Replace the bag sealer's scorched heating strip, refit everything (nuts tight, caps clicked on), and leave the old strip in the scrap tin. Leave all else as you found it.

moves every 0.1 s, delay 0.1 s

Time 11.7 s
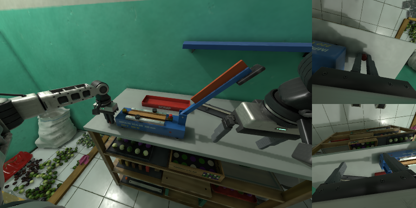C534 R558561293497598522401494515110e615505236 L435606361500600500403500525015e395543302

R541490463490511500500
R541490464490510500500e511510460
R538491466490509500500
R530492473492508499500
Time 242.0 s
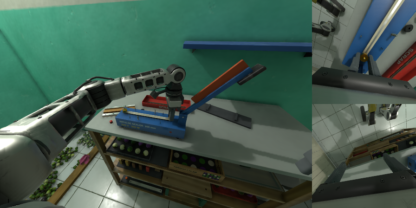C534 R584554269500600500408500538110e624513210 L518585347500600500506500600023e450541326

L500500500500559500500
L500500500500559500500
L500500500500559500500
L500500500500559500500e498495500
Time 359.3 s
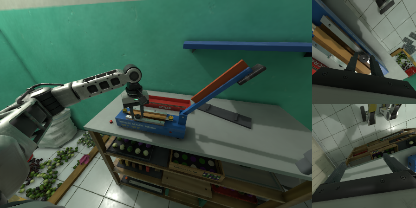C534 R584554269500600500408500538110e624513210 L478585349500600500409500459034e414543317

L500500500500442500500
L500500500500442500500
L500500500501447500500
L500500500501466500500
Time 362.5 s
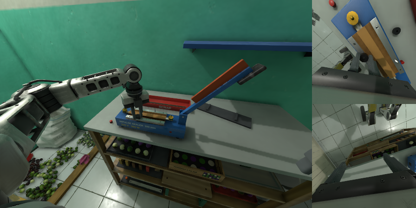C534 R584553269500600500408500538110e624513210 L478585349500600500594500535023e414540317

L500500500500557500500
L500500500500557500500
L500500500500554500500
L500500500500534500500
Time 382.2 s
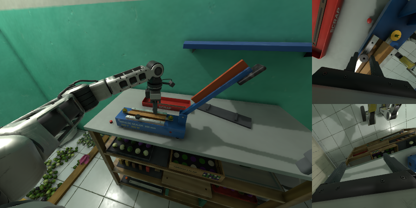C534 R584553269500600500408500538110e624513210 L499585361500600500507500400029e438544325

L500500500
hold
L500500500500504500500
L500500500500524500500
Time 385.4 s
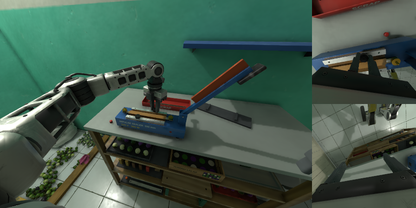C534 R584553269500600500408500538110e624513210 L499585361500600500576500435023e437538325

hold
L500500500500499500511
hold
L500500500500500500500
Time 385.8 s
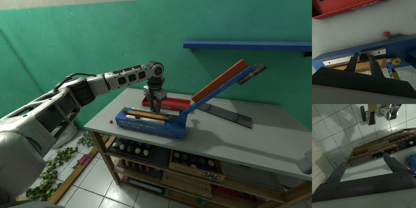C534 R584553269500600500408500538110e624513210 L499585361500600500576500435034e437538325

hold
L500500500500496500500
L500500500500477500500e500498500
L500500500500456500500
L500500500500445500500
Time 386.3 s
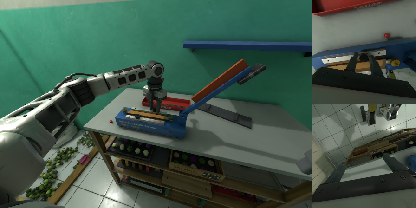C534 R584553269500600500408500538110e624513210 L499585361500600500584500446034e437538325

L500501500500443500500e500501500
L500500500500442500500
L500499500500442500500
L500500500500443500500
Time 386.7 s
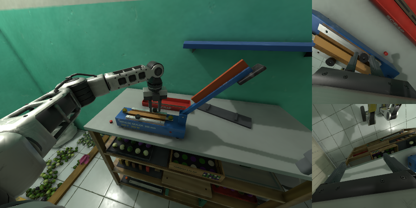C534 R584553269500600500408500538110e624513210 L499585361500600500597500525034e437538325

L500500500500443500500e500500500
L500500500500443500500
L500500500500443500500
L500500500500443500500
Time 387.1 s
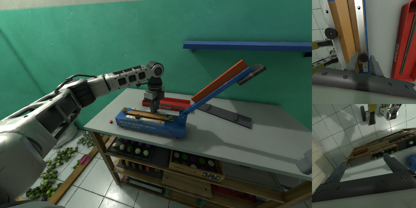C534 R584554269500600500408500538110e624513210 L499585361500600500545500589034e437539325

L500500500500442500500e500501500
L500500499500442500500
L500500500500443500500
L500500500500443500500
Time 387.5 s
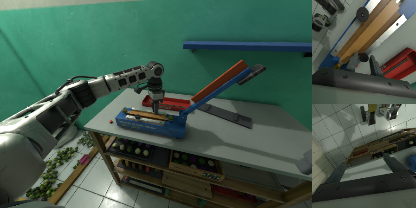C534 R584554269500600500408500538110e624513210 L499585361500600500463500593034e437540325

L500500500500443500500e500501500
L500500500500443500500
L500500500500442500500
L500500500500442499500e499500500
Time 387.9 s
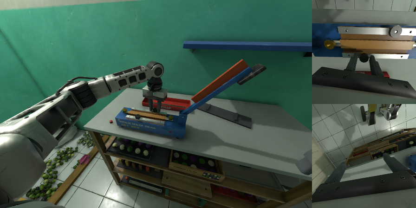C534 R584553269500600500408500538110e624513210 L499585361500600500406500534034e437541325

L500500500500443500500
L500500500500443500500
L500501500500443500500
L500500500500443500500
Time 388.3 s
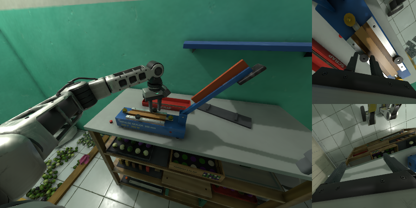C534 R584553269500600500408500538110e624513210 L499585361500600500412500452034e438542325

L500500500500443500500
L500500500500442500500e500500500
L500500500500446500500
L500499500500466500500
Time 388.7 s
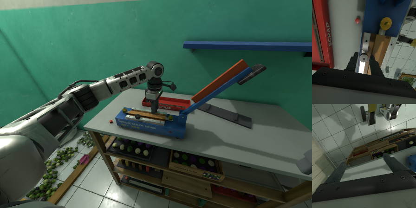C534 R584553269500600500408500538110e624513210 L499585361500600500478500403034e438543325

L500500500500488500466
hold
hold
hold
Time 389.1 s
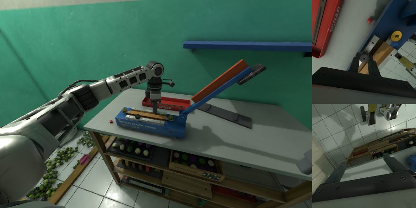C534 R584553269500600500408500538110e624513210 L499585361500600500508500400023e438544325

L500500500500504500500
L500500500500523500500
L500500500500544500500
L500500500500555500500
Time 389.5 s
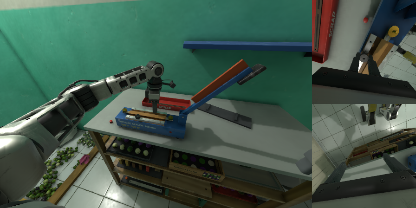C534 R584553269500600500408500538110e624513210 L499585361500600500485500401023e438544325

L500500500500557500500
L500500500500558500500e498496500
L500500500500558500500
L500500500500557500500
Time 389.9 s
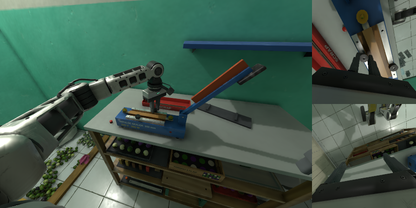C534 R584553269500600500408500538110e624513210 L499585361500600500416500446023e438543325

L500500500500557500500e498495500
L500500500500557500500
L500500500500558500500
L500500500500558500500
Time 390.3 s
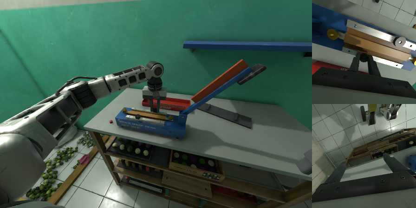C534 R584553269500600500408500538110e624513210 L499585361500600500404500526023e437541325

L500500500500557500500
L500500500500557500500e499497500
L500500500500557500500
L500500500500558500500
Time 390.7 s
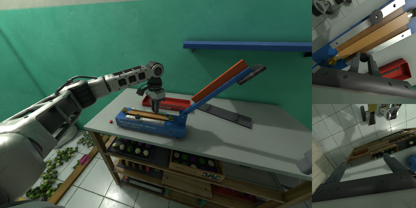C534 R584553269500600500408500538110e624513210 L499585361500600500456500590023e437541325

L500500500500558500500
L500500500500557500500e501496501
L500500500500557500500
L500500500500557500500
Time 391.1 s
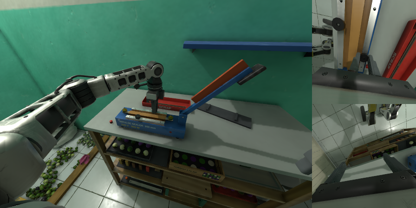C534 R584553269500600500408500538110e624513210 L499585361500600500538500593023e437540325

L500500500500558500500
L500500500500558500500e501495501
L500500500500557500500
L500500500500557500500
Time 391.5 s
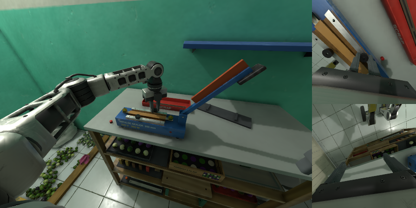C534 R584553269500600500408500538110e624513210 L499585361500600500595500533023e437538325

L500500500500557500500
L500500500500558500500
L500500500500554500500
L500500500500534500500
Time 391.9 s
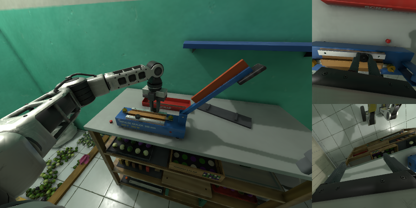C534 R584553269500600500408500538110e624513210 L499585361500600500587500451023e437538325

hold
L500500500500502500500
hold
hold
L500500500500500500511
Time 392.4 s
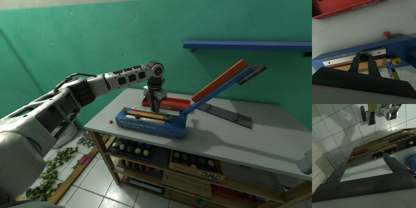C534 R584553269500600500408500538110e624513210 L499585361500600500576500435023e437538325

hold
hold
hold
L500500500500496500500e499495500
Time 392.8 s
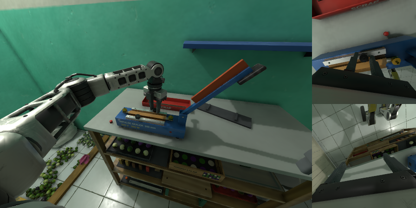C534 R584553269500600500408500538110e624513210 L499585361500600500576500435034e437538325

L500500500500476500500
L500500500500455500500
L500501500500445500500
L500500500500443500500
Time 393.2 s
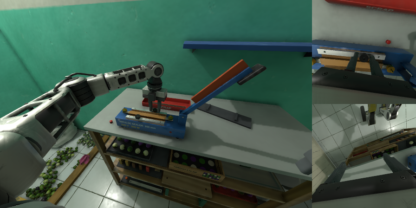C534 R584553269500600500408500538110e624513210 L499585361500600500596500473034e437538325

L500500499500443501500
L500500500500443501500e501500500
L500500500500443500500
L500500500500443500500
